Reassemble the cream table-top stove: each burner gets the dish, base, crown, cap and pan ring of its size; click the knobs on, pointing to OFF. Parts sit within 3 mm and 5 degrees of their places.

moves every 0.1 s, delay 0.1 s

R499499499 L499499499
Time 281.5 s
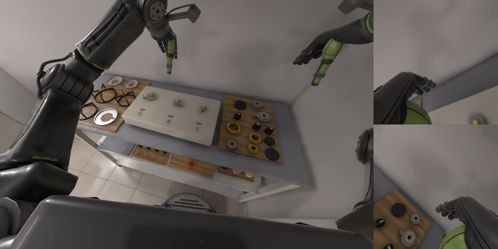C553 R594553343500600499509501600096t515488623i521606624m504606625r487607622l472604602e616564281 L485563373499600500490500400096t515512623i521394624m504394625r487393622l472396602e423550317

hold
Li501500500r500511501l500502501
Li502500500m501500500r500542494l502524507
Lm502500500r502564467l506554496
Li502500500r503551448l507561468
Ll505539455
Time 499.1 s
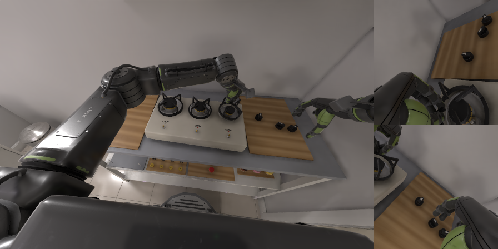C553 R603586317500600500509500600078t515500625i524593625m507594625r490541565l478539559e635549225 L549600359494599512419502442000t514461624i523446626m503447624r490457556l478458550e458553320

L498506500e501501500
L496504501
L495503502
L496503502
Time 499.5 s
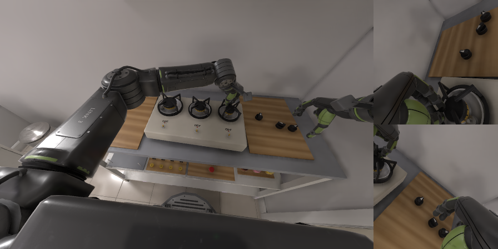C553 R604586317500600500509500600078t515500625i524593625m507594625r490541565l478539559e634549225 L549603359494599512419502442000t514461624i523446626m503447625r490457556l478458550e457554321

hold
Lt508464481
hold
hold
L498499499t504481492i498511495m502509495
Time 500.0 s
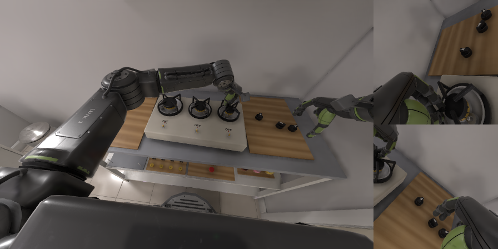C553 R604586317500600500509500600078t515500625i524593625m507594625r490541565l478539559e635549225 L548604360494599511419502442000t514461624i523447625m503447625r490457556l478458550e457555321

Lt501500500i500501500m500501500
Lt500502500i500498500m499498500
Lt500503500i500496500m499496500
Lt501505500i500491500m500492500r500501502l500501501
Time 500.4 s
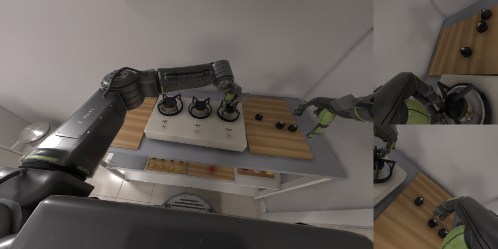C553 R604586317500600500509500600078t515500625i524593625m507594625r490541565l478539559e635549225 L548604360494599511419502442004t514464625i523445626m503445625r490457556l478458550e457555321

Lt501505499i500493499m502493500r500503503l501502505
Lt501503500i500496500m502496500r500502506l500501504
Lm502499500r500501504l501502504
Lm502500500r500500503l500501504
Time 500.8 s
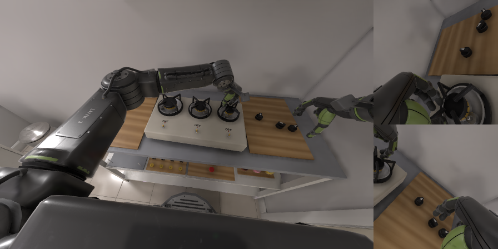C553 R604586317500600500509500600078t515500625i524593625m507594625r490541565l478539559e635549225 L548604360494599511419502442016t514469624i523438625m504438625r490460560l478460554e457555321

Lr500500502l501501504
Lr500500502
Lr500500502
Lr500500502l500500501
R502501501t500510500i500489500m500488500 L499494499r500500502
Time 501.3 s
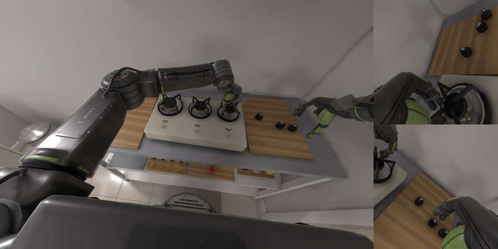C553 R604586317500600500509500600078t515500625i524593625m507594625r490541565l478539559e635549225 L548604360494599511419502442016t515469625i523438626m506438625r490460564l479461559e457555321

R508506505i500488500 L499485499r500500502
R519513513t500510500i500489500m500488500 L490476497500498499500
R531522521501500500500t500509500 L475471494500495499500
R540529528502500500500t500502500i500496500m500496500 L458472493499492499500
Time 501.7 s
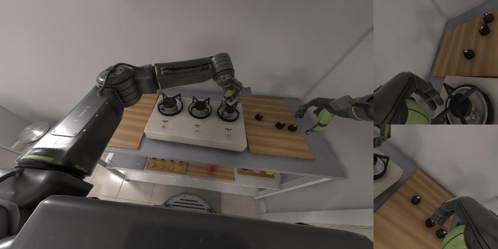C553 R610590322500600500509500600056t515510625i524581626m507581625r490541565l478539559e635549226 L545597359495599511420503440016t515469625i523438626m506438625r490460566l479461559e455552321

R544533530t500502500 L444480490498489500500e453487500
R545533530502500499500t500499500i500499500m500499500 L437488489498488500500e446490496
R544532530503501499500t500505499i500497499m500497499 L434492488498488499500e445494492
R537526524t500503500i500499500m500499500 L435494488498489499500e444497487
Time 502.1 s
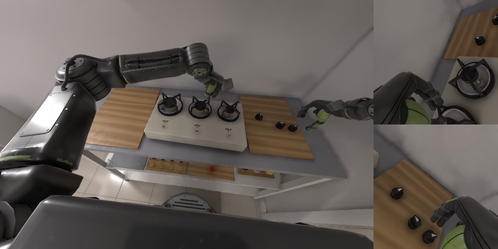C553 R629605335500600502509498600050t515513625i524578626m507579625r490541566l478539559e635551233 L522590355494599509430502428016t515469625i523438626m506438625r490460566l479461559e435547320

R526517516t500505500i500497500m500497500 L435495488498489499500
R514509508t499500500i500501500m500501500 L434497487498488500500
R504501503t500499500m500501500 L435495487498488499500
L434498488498488499500
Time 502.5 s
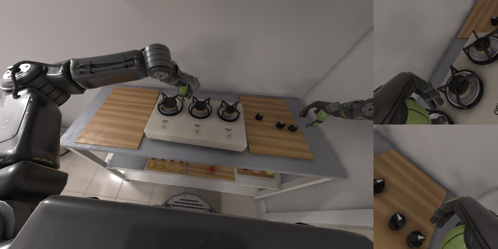C553 R639612341500600503510497599045t515517625i524577625m507577625r490541566l478539559e635552240 L495588350495600506444502417016t515469625i523438626m506438625r490460566l479461559e411547313

Rt500499500 L434499488498488499500e452498464
L434499488498489499500
L434499488498489499500
L435500488498488499500
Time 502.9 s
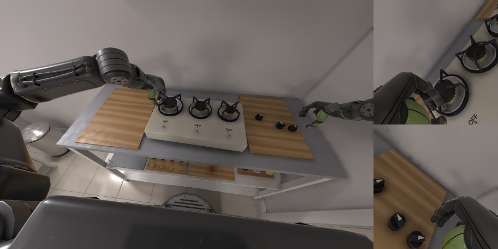C553 R639612341500600504510496599047t515516625i524578625m507578625r490541566l478539559e635553241 L467588345497600504458502409016t515469625i523438626m506438625r490460566l479461559e389547297

L435500488499488499500
L435499488499489499500
L435499488499489499500
L437500488499489499500
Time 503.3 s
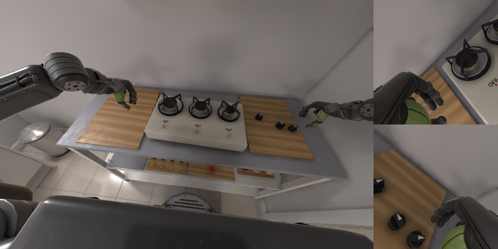C553 R639612342500600504510496599047t515516625i524578625m507578625r490541566l478539559e635553241 L440588340498600502475501403016t515469625i523438626m506438625r490460566l479461559e374549274

L441500489499489499500
L450500491499491499500
L466500493499494499500
L481500496
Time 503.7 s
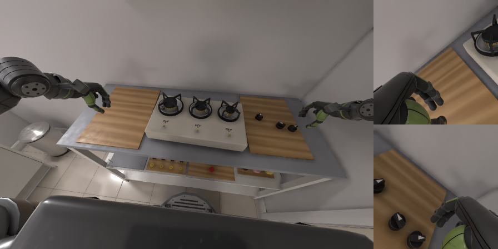C553 R640612342500600504510496599047t515516625i524578625m507578625r490541566l478539559e635553241 L417588335500600500489500401016t515469625i523438626m506438625r490460566l479461559e368549252

L493499499500499501500
hold
L500499499
hold
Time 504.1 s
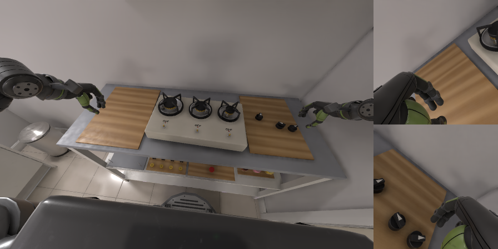C553 R639612342500600504510496599047t515516625i524578625m507578625r490541566l478539559e635553241 L414588335500600500491500400016t515469625i523438626m506438625r490460566l479461559e368549249

hold
hold
R499498499 L501500500
hold
hold
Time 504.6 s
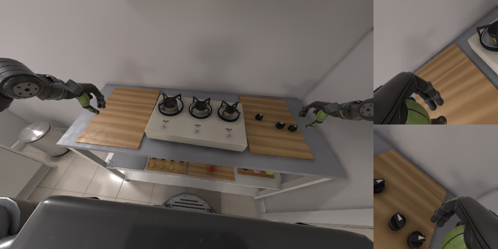C553 R639612342500600504510496599047t515516625i524578625m507578625r490541566l478539559e635553241 L414588335500600500491500400016t515469625i523438626m506438625r490460566l479461559e368549249

hold
R500508502
R499518504
R498523504
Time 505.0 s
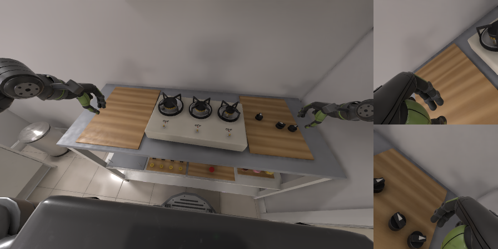C553 R639614343500600503510496599047t515516625i524578625m507578625r490541566l478539559e635553242 L415588335500600500491500400016t515469625i523438626m506438625r490460566l479461559e368549249

R499522502
R500519501
R500516500
R500514499501500500500
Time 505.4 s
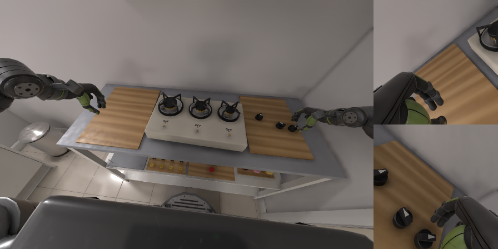C553 R639624344500600503510497599047t515516625i524578625m507578625r490541566l478539559e634555245 L414588335500600500491500400016t515469625i523438626m506438625r490460566l479461559e368549249

R499512498
R499510499e500499505
R500508499t500506500i500495500m500494500
R500504500t500512500i500489500m500488500
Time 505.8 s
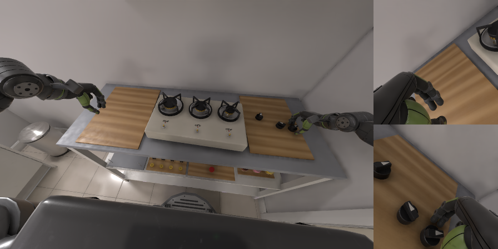C553 R639629344500600504509496599047t515516625i524578625m507578625r490541566l478539559e634555246 L414588335500600500491500400016t515469625i523438626m506438625r490460566l479461559e368549249

Rt500512500i500489500m500488500
Rt500503499i500499500m500499500
Rt501507498i499499499m500499499r500500499l501501499
Rt501513497i499496499m499496498r500500497l501500497
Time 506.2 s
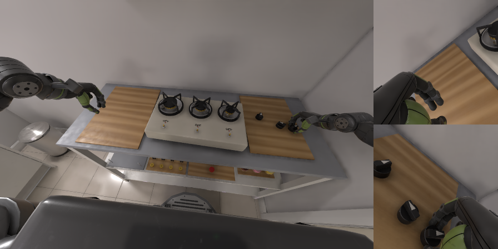C553 R639630344500600504510496599031t515524625i524570625m507569625r490541565l478539559e634555247 L415588335500600500491500400016t515469625i523438626m506438625r490460566l479461559e368549249

Rt501513497i499493499m499494498l501501497
Ri499492499m500493498r500500497
Rt501512497m500493498r500500497l501500498
R500498499i499492498l500500498
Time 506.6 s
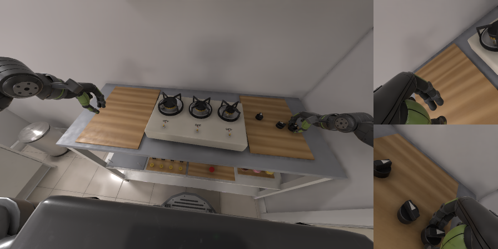C553 R639630344500600504510496599028t515526624i524570625m506568625r490541562l479540556e634556247 L414588335500600500491500400016t515469625i523438626m506438625r490460566l479461559e368549249

R500491499r500500497l500500498
R499481499l500500498
R495466499500497500500r500501497l500501498
R487456498500494500500
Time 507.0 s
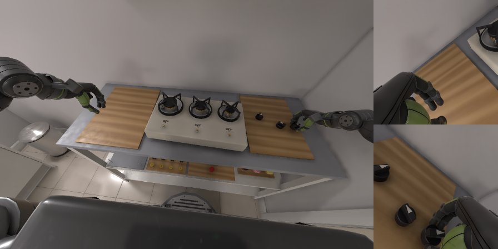C553 R639625344500600504509496599028t515526624i524569625m506568625r490541559l479540554e634555246 L414588335500600500491500400016t515469625i523438626m506438625r490460566l479461559e368549249

R472459496500489500500
R456468494500484500500t501513497r499501498l500501498
R448475494500482500500
R446478494500482500500
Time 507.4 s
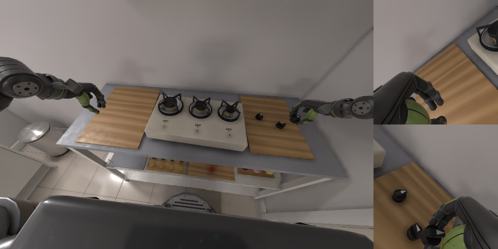C553 R625609342500600504491496599027t515526624i524569625m506568625r490542557l478541551e635552242 L414588335500600500491500400016t515469625i523438626m506438625r490460566l479461559e368549249

R445480494500481500500
R445481494500481500500
R446482494499482501500
R446483494499482501500e498496516
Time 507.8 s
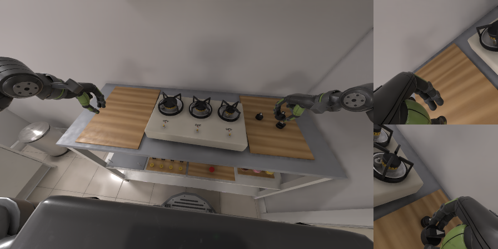C553 R601601340499600504464496593027t515526624i524569625m506568625r490542556l478541551e635551243 L415588335500600500491500400016t515469625i523438626m506438625r490460566l479461559e368549249

R445484494500481501500e497495519
R445485493500481500500e496496522
R444487493500482500500e493497526
R444488493500482501500e490497529
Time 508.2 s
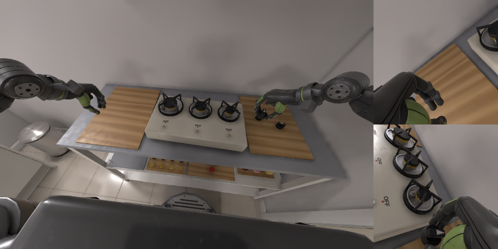C553 R577595337498600503440496580027t515526624i524569625m506568625r490542556l478541551e633550252 L415588335500600500491500400016t515469625i523438626m506438625r490460566l479461559e368549249

R444490493500482501500e488496532
R446496494500482500500
R455509494500484500500
R468521496500488501500
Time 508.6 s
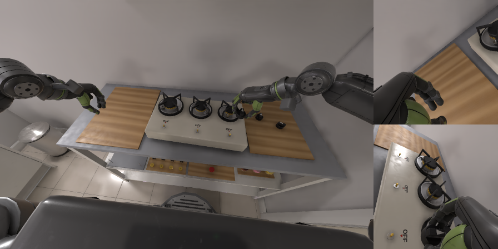C553 R554593335498600502421497561027t515526624i524569625m506568625r490542556l478541551e629549265 L415588335500600500491500400016t515469625i523438626m506438625r490460566l479461559e368549249

R484524497500493501500
R496519498
R501511498
hold
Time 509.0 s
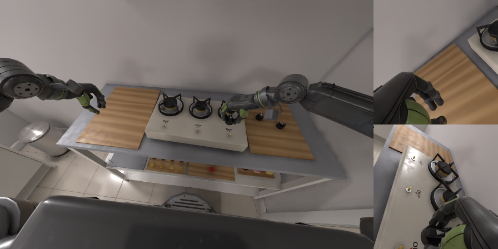C553 R547602334497600502415497553027t515526624i524569625m506568625r490542556l478541551e626552271 L415588335500600500491500400016t515469625i523438626m506438625r490460566l479461559e368549249

hold
hold
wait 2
R502499500
hold
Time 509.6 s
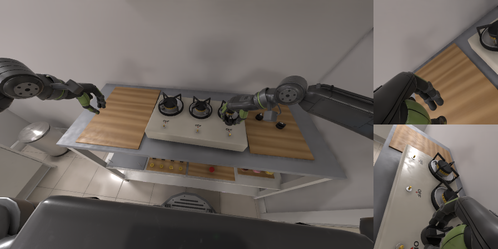C553 R547602334497600502416496553027t515526624i524569625m506568625r490542556l478541551e626553271 L415588335500600500491500400016t515469625i523438626m506438625r490460566l479461559e368549249

hold
hold
R502503489500501501500
R504506480
R504507478500501501500
